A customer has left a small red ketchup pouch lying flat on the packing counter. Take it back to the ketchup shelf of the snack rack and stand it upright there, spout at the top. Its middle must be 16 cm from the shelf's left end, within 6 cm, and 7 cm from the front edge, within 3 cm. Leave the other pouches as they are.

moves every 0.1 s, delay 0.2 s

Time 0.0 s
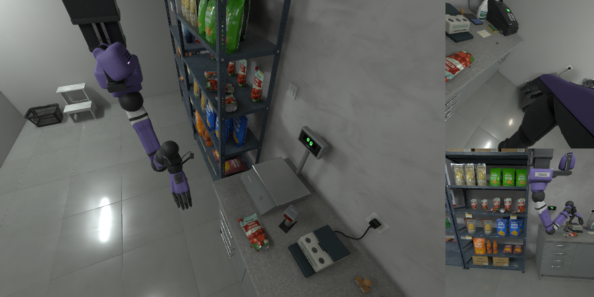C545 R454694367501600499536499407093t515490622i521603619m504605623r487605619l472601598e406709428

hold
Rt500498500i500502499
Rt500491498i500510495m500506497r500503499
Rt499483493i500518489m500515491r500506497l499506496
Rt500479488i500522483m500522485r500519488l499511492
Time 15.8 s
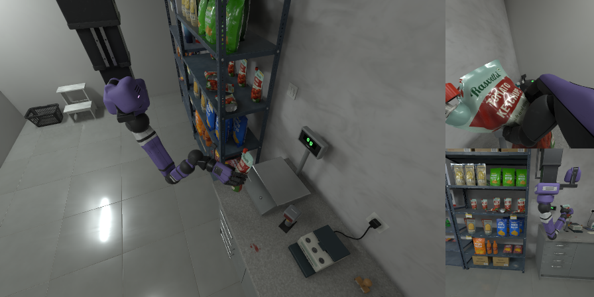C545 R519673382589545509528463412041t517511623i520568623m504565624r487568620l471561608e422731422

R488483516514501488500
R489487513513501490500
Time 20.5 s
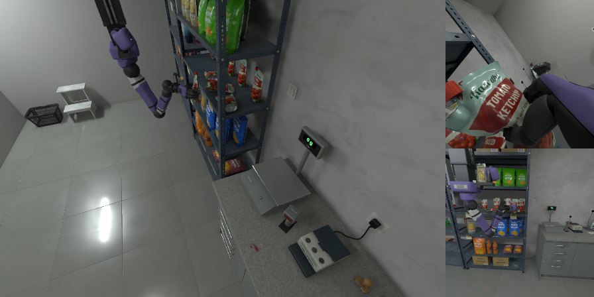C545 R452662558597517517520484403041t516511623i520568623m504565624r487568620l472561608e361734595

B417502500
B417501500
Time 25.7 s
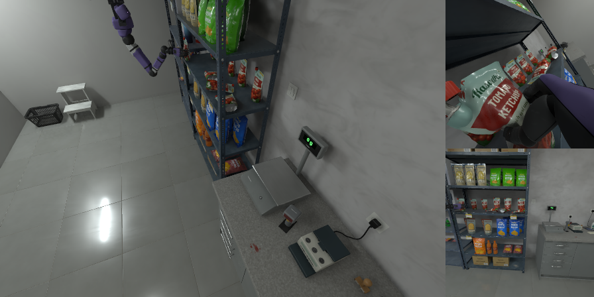C545 R410667766592516535537486408041t516511623i520568623m504565624r487569620l472561608e301731787

R512507508
R507507504
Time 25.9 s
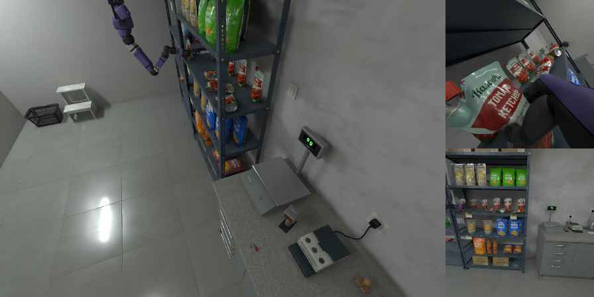C545 R415668770592516535537486408041t516511623i520568623m504565624r487569620l472561608e304729789

R502508501
R501507501
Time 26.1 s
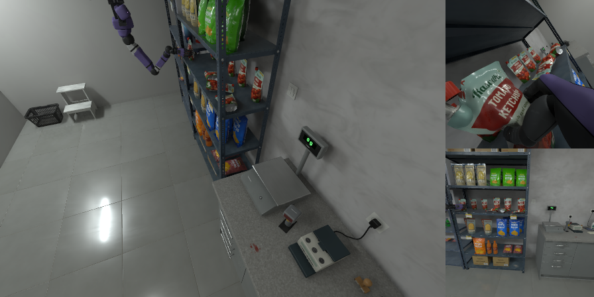C545 R418669772592516535537486408041t516511623i520568623m504565624r487569620l472561608e305729790

R500505500l500498500
R500504500
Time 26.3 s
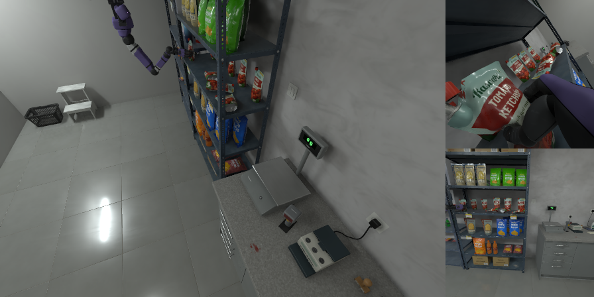C545 R419671772593516535537486408041t516511623i520568623m504565624r487569620l472561608e304729790

hold
hold
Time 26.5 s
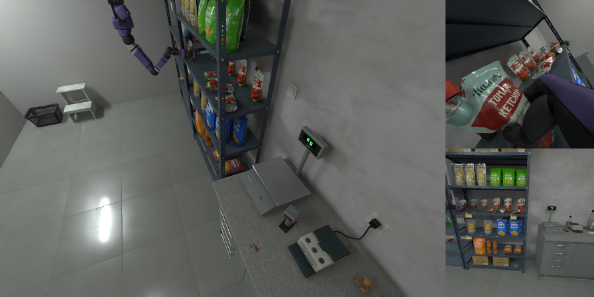C545 R419672772593515535537486408041t517511623i520568623m504565624r487569620l473561608e304730790

hold
hold
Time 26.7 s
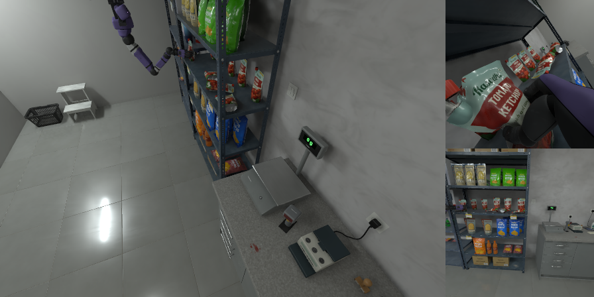C545 R419672772593515535537486408041t517511623i520568623m504565624r487569620l473561608e303730790

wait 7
Rt498504500i501500500m500501500r500502500l498503500
Rt497485501i501523499m499525500r499521500l494525498
Rt498467493i501546489m499551491r500541494l493546486
R501502500t499467488i500548482m500549487r500549486l496549477
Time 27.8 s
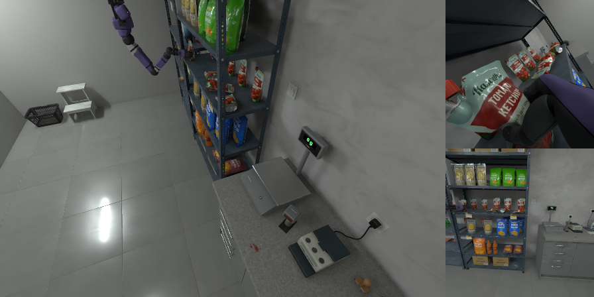C545 R419672772593515535537486408042t517510623i520569624m504565624r487569620l473562608e303730790

Rt498475484l500531481
R500500500t498487490m501512493l502515487
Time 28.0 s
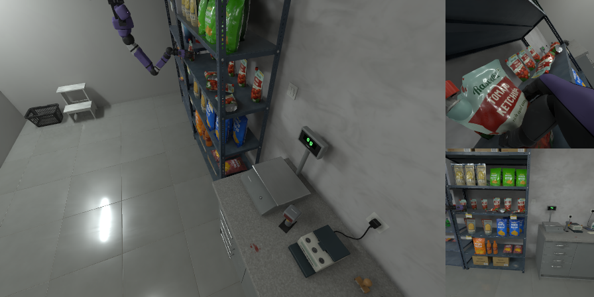C545 R419673772593516535537486408084t517493623i521592622m504591624r487590620l468586605e303730791

Rt499496495i500504495m500507495r500507495l502506493
Rt500500498
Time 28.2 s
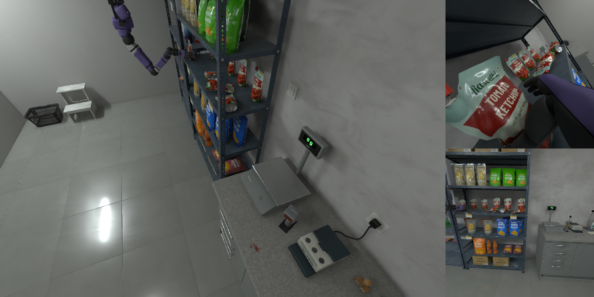C545 R419673772593516535537486408093t516473614i521620609m504619614r487620609l467614589e303730790

Rm500503498
hold
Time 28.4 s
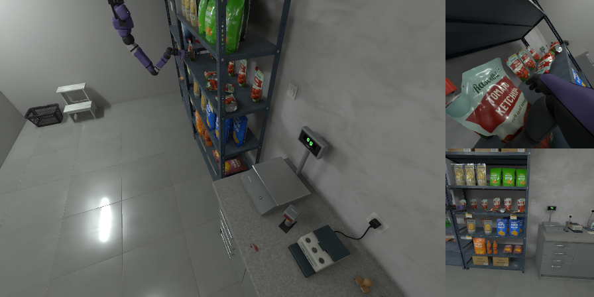C545 R419673772593516535537486408093t514468609i521623606m504623611r487625606l469619584e303730790

R499500500
R496500499
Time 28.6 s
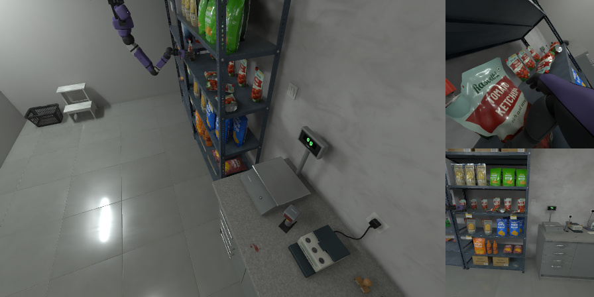C545 R419673772593516535537486408093t514469609i521624604m504625609r487627605l469620582e303730790

R492499497
R486499494
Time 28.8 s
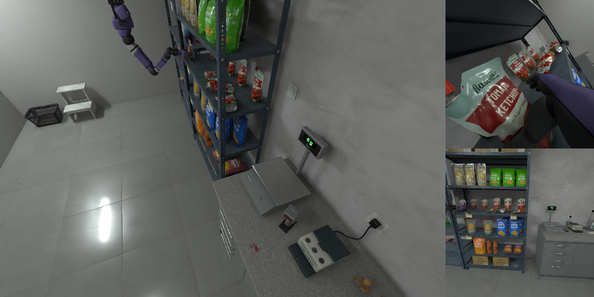C545 R419673772593516535537486408093t514469609i521624604m504626609r487627605l469620582e303730790

R480498492
R475498490
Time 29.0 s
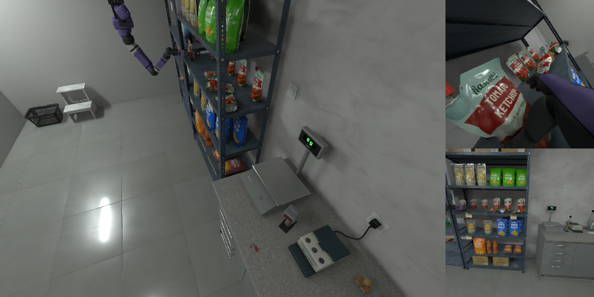C545 R417673772593516535537486408093t514469609i521624604m504626609r487627605l469620582e302730790

R474497487500501499500
R476496483499503499500
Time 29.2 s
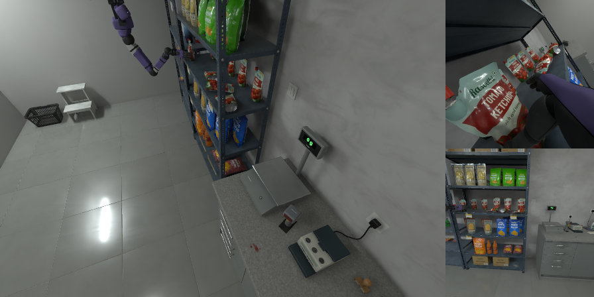C545 R414672770593516535537486408093t514469609i521624604m504626609r487627605l469620582e300732789

R478495477499505499500
R481494470499508499500
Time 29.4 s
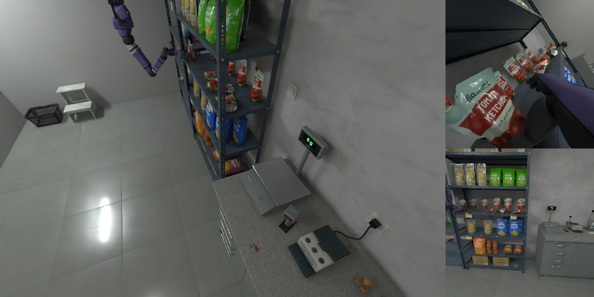C545 R408672768593515534536486408093t514469609i521624604m504626609r487627604l469620582e297733788

R481494464500511499500
R481495462500512500500
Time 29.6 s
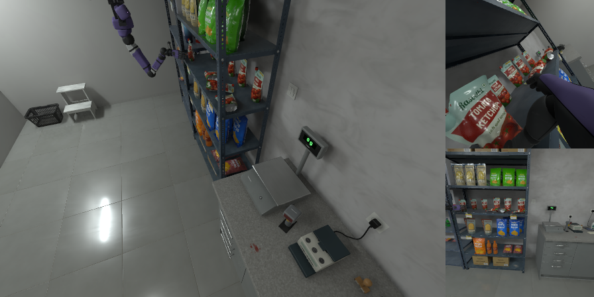C545 R404671763594515531533485407093t514469609i521624604m504626609r487627604l469620582e295734787

R481497463500512500500
R482501466500512501500
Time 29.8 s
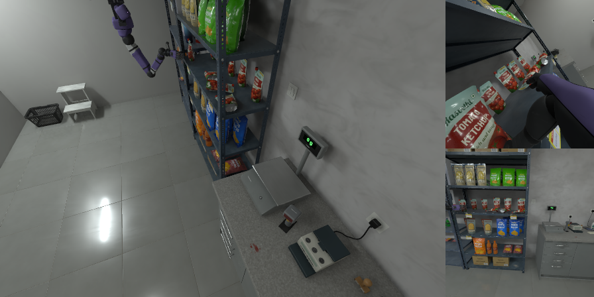C545 R401670758595514526528485405093t514469609i521624604m504626609r487627604l469620582e294734787

R485502473501510501500
R490502482501507501500
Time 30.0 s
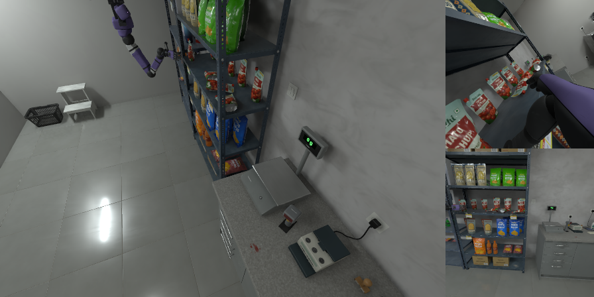C545 R396669748598514516518485403093t514469609i521624604m504626609r487627604l469620582e295734786

R494501489500504501500
hold
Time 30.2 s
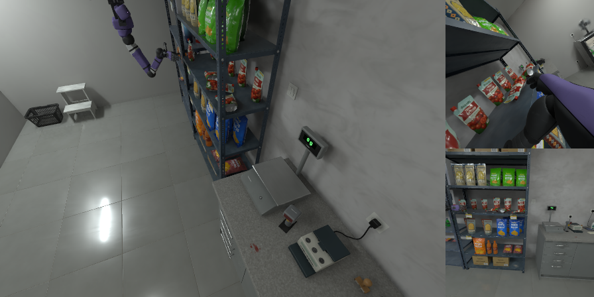C545 R393669742598515509512486402093t514469609i521624604m504626609r487627604l469620582e296733786

hold
hold
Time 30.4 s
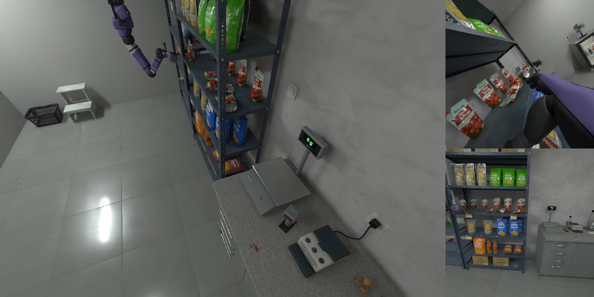C545 R391670740599515506509486401093t514469609i521624604m504626609r487627604l469620582e296733786

hold
hold
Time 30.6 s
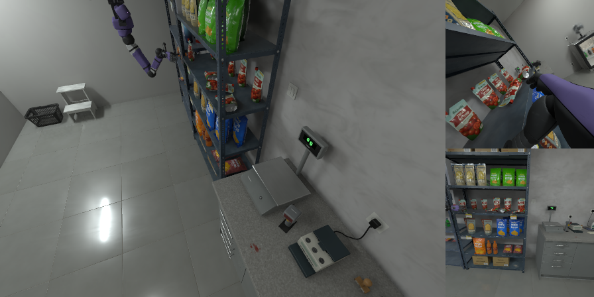C545 R391670739599516506508486401093t514469609i521624604m504626609r487627604l469620582e296733786

hold
hold
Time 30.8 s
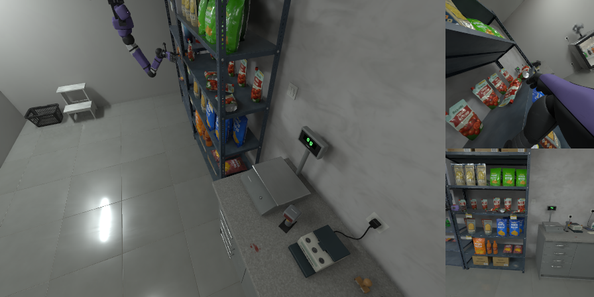C545 R391670739599516506508486401093t514469609i521624604m504626609r487627604l469620582e296733786

hold
hold
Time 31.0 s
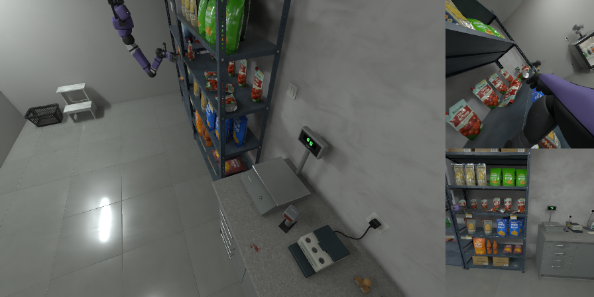C545 R391670739599516506508486401093t514469609i521624604m504626609r487627604l469620582e296733786

hold
hold
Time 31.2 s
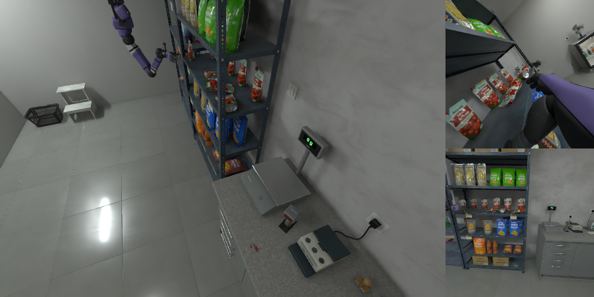C545 R391670739599516506508486401093t514469609i521624604m504626609r487627604l469620582e297733786

done
